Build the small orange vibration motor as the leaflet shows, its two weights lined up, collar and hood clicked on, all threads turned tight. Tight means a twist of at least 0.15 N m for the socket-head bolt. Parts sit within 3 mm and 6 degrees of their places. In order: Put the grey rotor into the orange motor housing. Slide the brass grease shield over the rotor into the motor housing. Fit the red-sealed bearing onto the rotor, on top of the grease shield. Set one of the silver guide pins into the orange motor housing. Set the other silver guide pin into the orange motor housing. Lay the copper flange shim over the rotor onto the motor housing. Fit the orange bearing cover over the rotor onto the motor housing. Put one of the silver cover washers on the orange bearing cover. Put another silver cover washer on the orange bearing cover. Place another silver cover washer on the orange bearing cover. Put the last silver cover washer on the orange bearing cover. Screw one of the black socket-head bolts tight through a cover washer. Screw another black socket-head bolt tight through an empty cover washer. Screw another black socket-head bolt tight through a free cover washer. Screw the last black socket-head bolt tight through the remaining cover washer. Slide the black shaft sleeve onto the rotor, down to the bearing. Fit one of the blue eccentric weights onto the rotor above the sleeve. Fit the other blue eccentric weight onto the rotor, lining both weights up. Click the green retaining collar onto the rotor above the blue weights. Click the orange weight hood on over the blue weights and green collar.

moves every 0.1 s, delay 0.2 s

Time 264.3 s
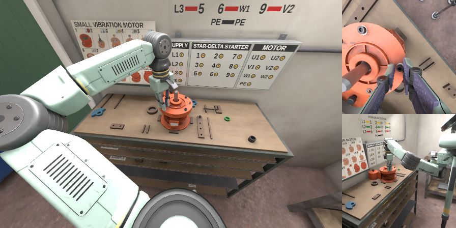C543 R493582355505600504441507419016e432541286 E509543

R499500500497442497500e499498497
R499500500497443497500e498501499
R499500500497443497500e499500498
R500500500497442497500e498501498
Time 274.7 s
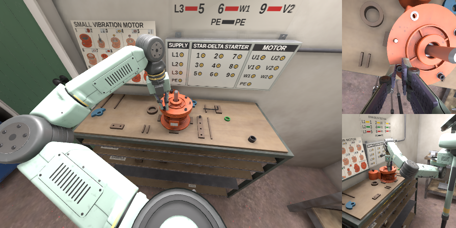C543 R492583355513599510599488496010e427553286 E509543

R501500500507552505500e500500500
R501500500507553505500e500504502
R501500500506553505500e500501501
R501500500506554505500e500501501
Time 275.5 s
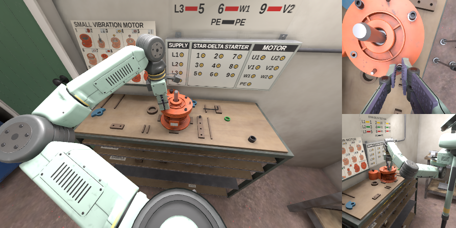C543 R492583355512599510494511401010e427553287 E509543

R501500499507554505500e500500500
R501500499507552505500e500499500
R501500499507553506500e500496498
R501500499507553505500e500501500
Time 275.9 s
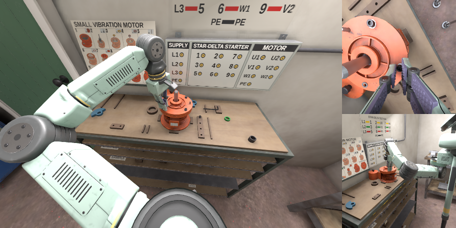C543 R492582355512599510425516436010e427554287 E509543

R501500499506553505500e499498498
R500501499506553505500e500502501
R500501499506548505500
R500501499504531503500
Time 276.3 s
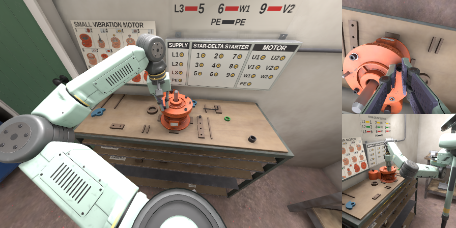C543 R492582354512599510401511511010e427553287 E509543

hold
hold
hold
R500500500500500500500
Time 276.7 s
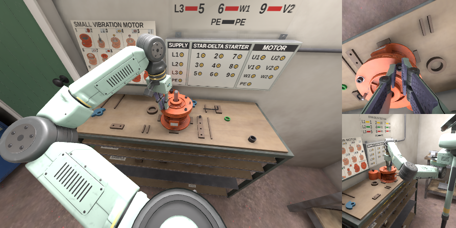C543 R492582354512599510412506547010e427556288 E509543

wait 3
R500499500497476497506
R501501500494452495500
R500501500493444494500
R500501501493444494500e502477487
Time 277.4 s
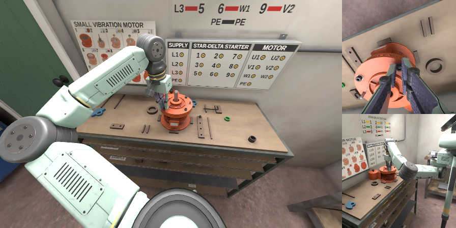C543 R492582354512599510403510524014e427553286 E509543

R500500501493444494500
R500500500493443494500e502486492
R499500500493443494500e501492495
R499500501493444494500e499501499
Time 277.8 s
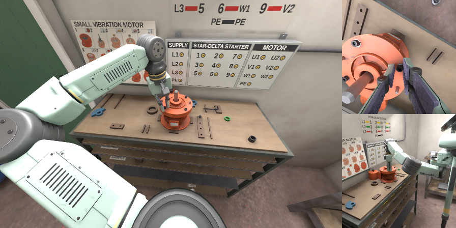C543 R493582355512599510420516442016e428544282 E509543

R499500501493444494500e499500499
R500500500493442494500e499502500
R500500499493442494500e499501500
R500501500493444494500e500500499
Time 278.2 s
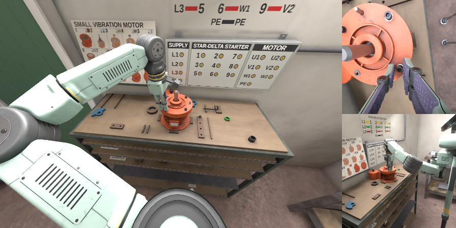C543 R492583355513599510492511401016e428544281 E509543

R499500500493445494500e499502500
R499500500493444494500e500499499
R500500499493443494500e499501500
R500500499492442494500e500499499
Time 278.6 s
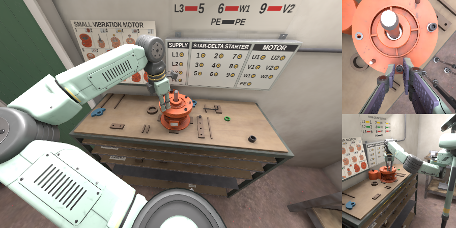C543 R492583355513599511569499428016e428544281 E509543

R500500500493444494500e500499499
R500500500493443494500e499501500
R500500499493443494500e500498498
R500501499493444494500e499501500
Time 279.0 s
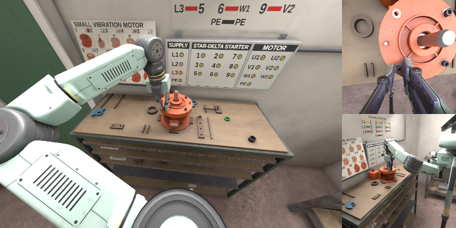C543 R492583354513599511599486507016e428544281 E509543

R500500499492443493500e500500499
R500500500492443493500e500501500
R500500500492443494500e500500500
R501500500493444494500e500498500
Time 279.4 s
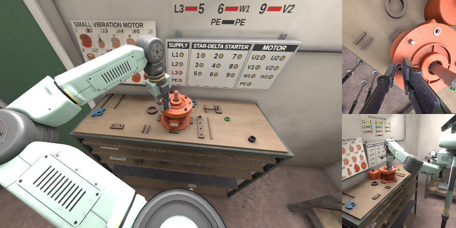C543 R492583354513598511558483580016e428544280 E509543

R501500500493443494500
R500500500493448494500
R500500500495467496500
R500500500498487498500
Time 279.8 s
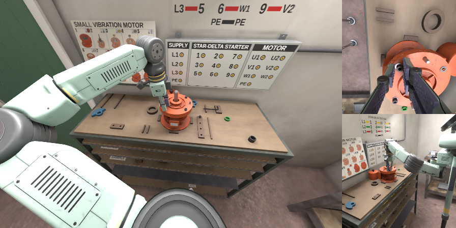C543 R492583354513599511478492597016e429539278 E509543

hold
hold
hold
R501499500501504501492e499505503
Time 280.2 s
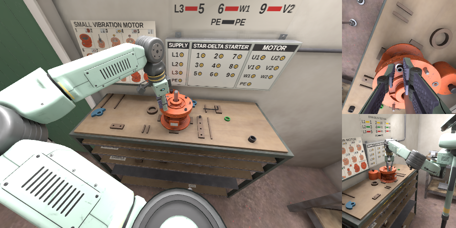C543 R492583354514598511459496591016e429538277 E509543

R500499500503522503500
R500500500505542505500
R500500500507551505500
R500500500507552505500
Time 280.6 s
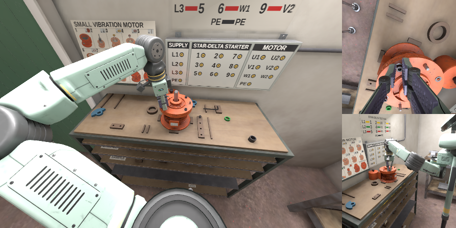C543 R492583354513599511490490599011e428542280 E509543

R500500500507552506497
R500500500507552506497
R500500500507553505497
R500500500507553505500e498511504
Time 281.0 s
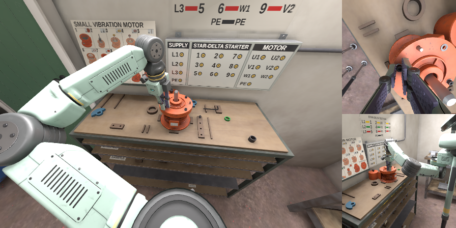C543 R492583354513599511563483576010e427551284 E509543

R500500500508553505500e499506502
R501500500508552506500e500497498
R501500500507553506500
R501500500507552505500e500502501
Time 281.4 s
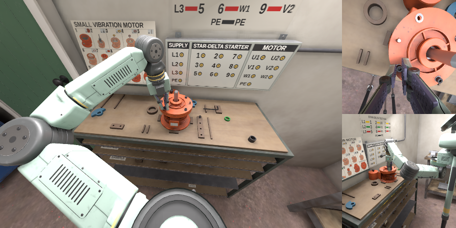C543 R492583354513599511599486506010e427554285 E509543

R501500500507552505500e499500499
R501500500507553505495e500500500
R501500500507553506500e500498499
R501500500507553506500e500498499
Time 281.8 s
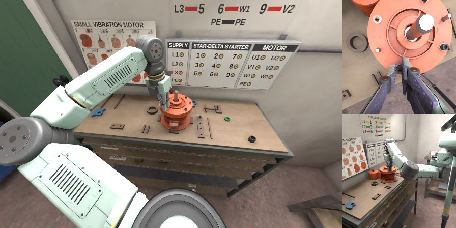C543 R492583355513599511575497434010e427554286 E509543

R501500500507551505500e500504502
R501500500508553505500e500501500
R501500500508554506500e499501500
R501500500508553506500e500498499
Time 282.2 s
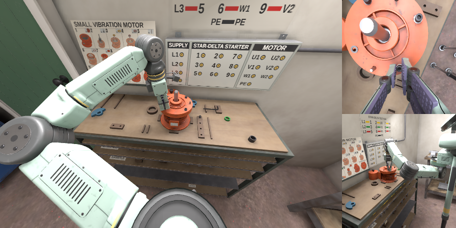C543 R492583355514599510506510401010e427554286 E509543

R501500499508553506500
R501500499508553505500e499500499
R501500499507552505500e499501499
R501500499507552506500e500497498
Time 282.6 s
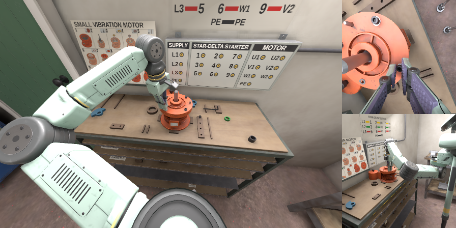C543 R492583355513598511432517429010e427555286 E509543

R501501499507552506500e500500500
R501501499507552505500e499498497
R501501499507553505500e499502500
R500501499507549505500
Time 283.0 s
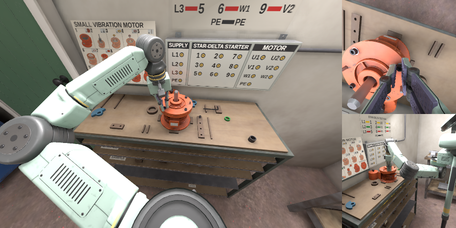C543 R492583354513599511401513499010e427554286 E509543

R500501500504531503500
R501501500501511501500
hold
hold
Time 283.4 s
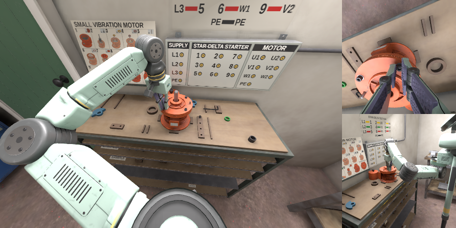C543 R492583354514598511411507545010e427557287 E509543

R500500500
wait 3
R501499500497477498510
R501500500494454495506
R501501500493446494500
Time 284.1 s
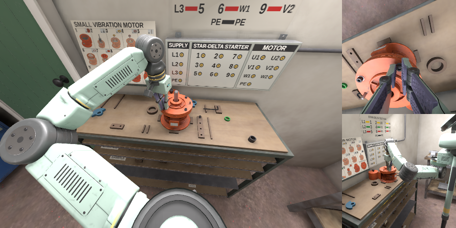C543 R492582354513599511406509533012e427556287 E509543

R500501501493444494500e501477486
R499500500493445494500
R500499500493445494500
R499500501492445493500e501493496
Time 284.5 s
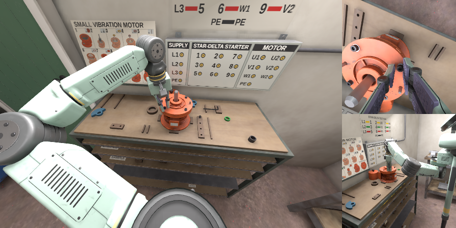C543 R493583355513598511414517453016e428546282 E509543

R499500501493446493500e499504501
R499500500493446494500e499501500
R500500499493446494500e500499499
R500500500492444494500e501497499
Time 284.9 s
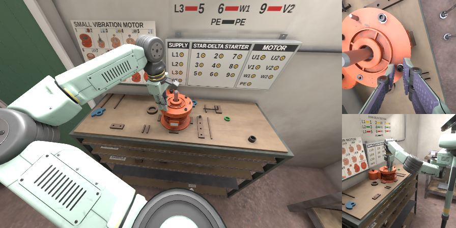C543 R492583355513598511477514404016e428544281 E509543

R499500500493449494500e499503502
R500500500496468497500e498506503
hold
hold
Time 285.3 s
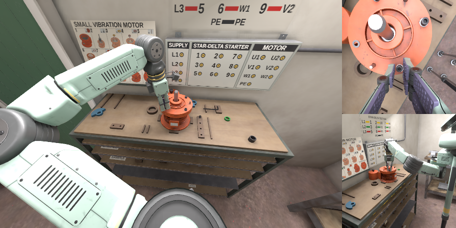C543 R492583355513598511545504411016e428545281 E509543

hold
R500500500502520502484
R500500500505540504500
R500500501506548505500
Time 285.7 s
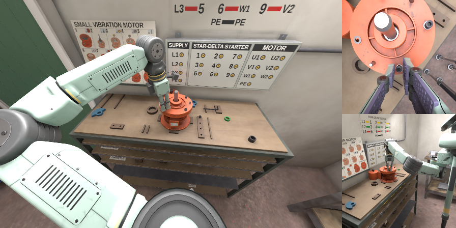C543 R492583355513599511536506407016e427547282 E509543

R500500500507548505500
R501501500507548505500e499513507
R502501500506548505500e500501501
R502501500506548506500
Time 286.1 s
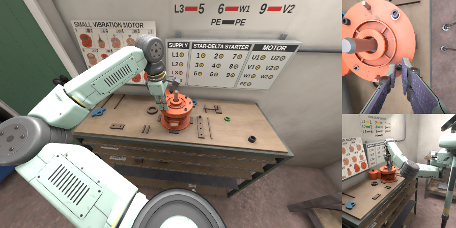C543 R492583355513598512466516407011e427554286 E509543

R501501499507548505500e500499499
R500500500500500500500e500500500
hold
hold
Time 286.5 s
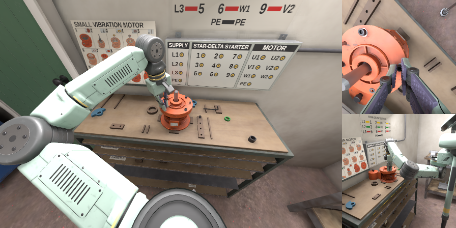C543 R492583355513599511429517432009e427554286 E509543

hold
hold
R500500500500501500500
R500498500502513501500
R500498500503526502500e500495497
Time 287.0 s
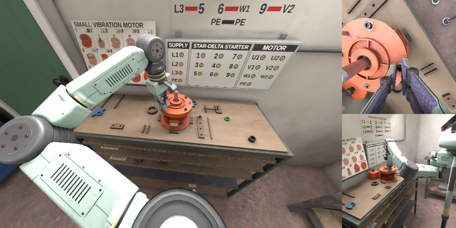C543 R492582355512599511434516426008e427554287 E509543

R500500500500499500500e500500500
hold
hold
hold
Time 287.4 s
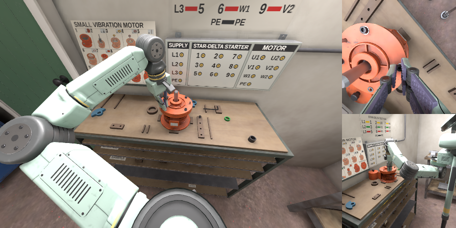C543 R492582355512599511429517431008e427555287 E509543

hold
R500498500502520502500e501492497
R500498500504538504500e500495498
R500498500504530503500
hold
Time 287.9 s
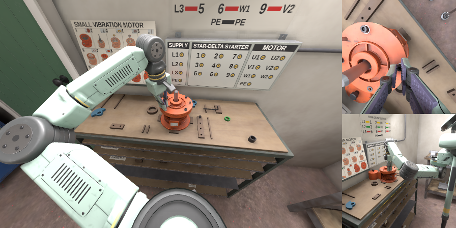C543 R492582354513599510418516445007e427553286 E509543

hold
hold
hold
R500500500500500500517
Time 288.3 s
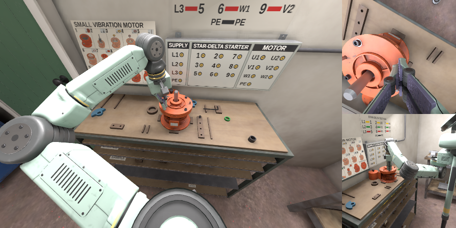C543 R492582355513599511409516462000e427554287 E509543

hold
hold
hold
hold
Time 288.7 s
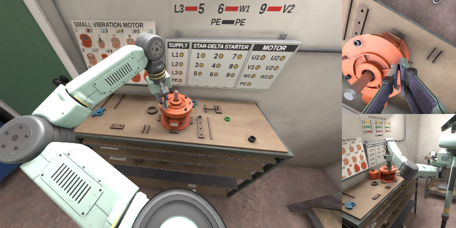C543 R492581355513599511409516462011e427554287 E509543

hold
hold
R500502500
R501503500
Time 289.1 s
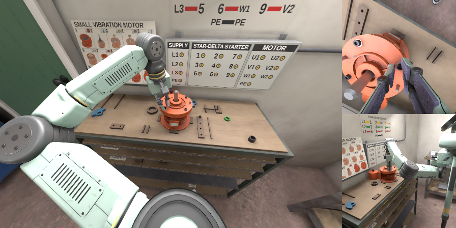C543 R492582355513599511409516462016e427554287 E509543

hold
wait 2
R501500500500500500504
R501498500
hold
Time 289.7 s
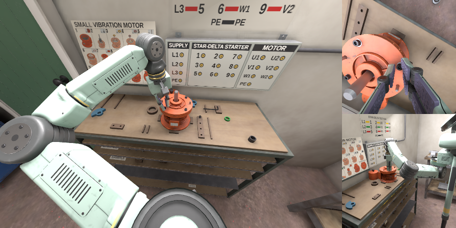C543 R492582355513599511409516462016e427554287 E509543

hold
hold
hold
hold
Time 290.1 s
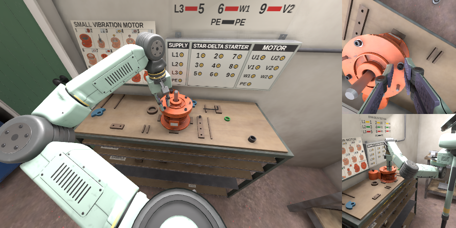C543 R492581355513599511409516462021e427554287 E509543

R500502500
R500503501
R500504501
R500504500
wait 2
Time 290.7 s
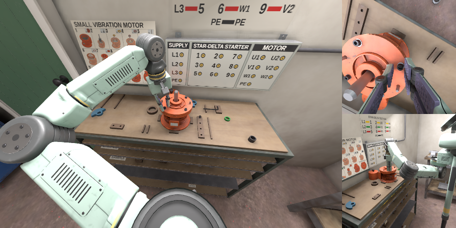C543 R493582355513599511409516462022e427555287 E509543

hold
R500500500500500500479
hold
hold
hold
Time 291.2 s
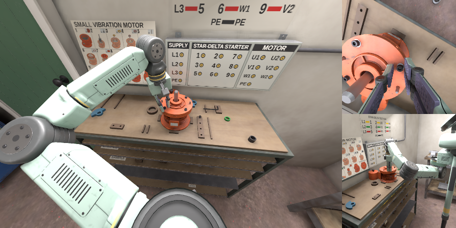C543 R492583355513599511409516462018e427555287 E509543

hold
hold
hold
hold
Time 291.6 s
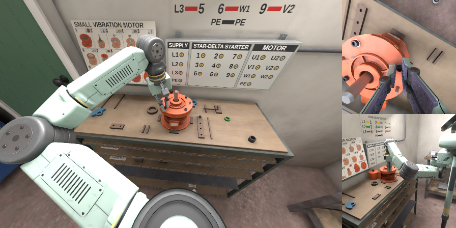C543 R492583355512599511409516462011e427555287 E509543

hold
hold
R500500501501511500500e500499499
R500500500503523502500e500494496
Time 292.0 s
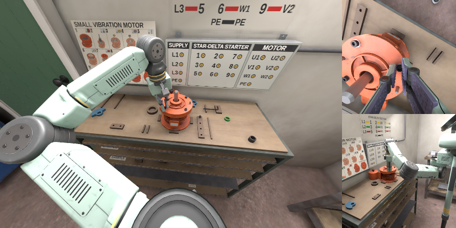C543 R492583355512599511409515462010e427555287 E509543

R500500500504528503500
R500500500504526502500
R500500500502517501500
hold
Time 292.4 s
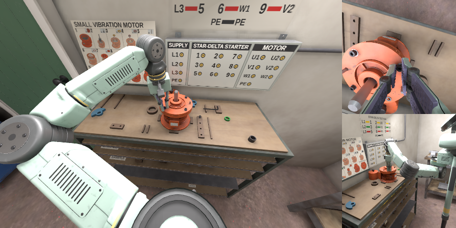C543 R492583355512599510401513492010e427555287 E509543

Re499498498
hold
hold
hold
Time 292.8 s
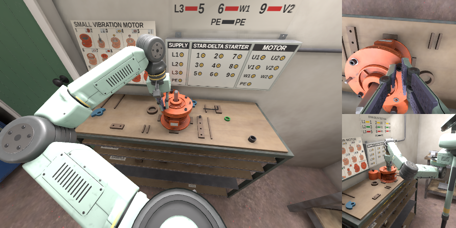C543 R492583355512599510401512502010e427554287 E509543

R500501500503517501500
R500501500505532503500
R500501500503525502500
R500501500501509501500
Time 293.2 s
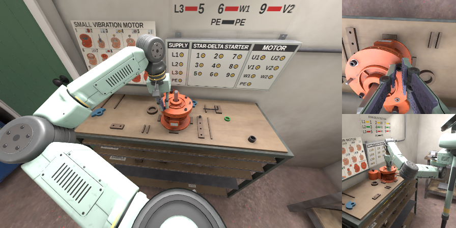C543 R492583355513599511402511519010e427557288 E509543

hold
hold
R500501500502517501500
R500501500504531503500
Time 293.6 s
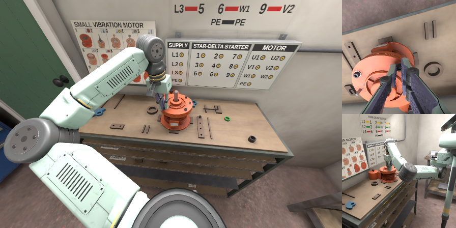C543 R492583354512599511406508533009e427558289 E509543

R500501500504524502500
R500501501502510501500
hold
hold
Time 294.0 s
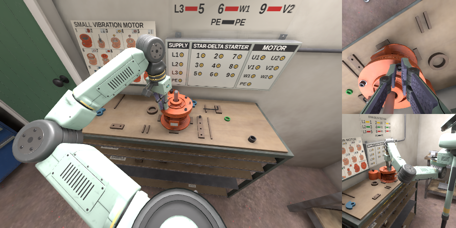C543 R492583354513599511419504558010e427561290 E509543

R500500500500500500500
hold
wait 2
R500500500500500500510
R500500500500500500508
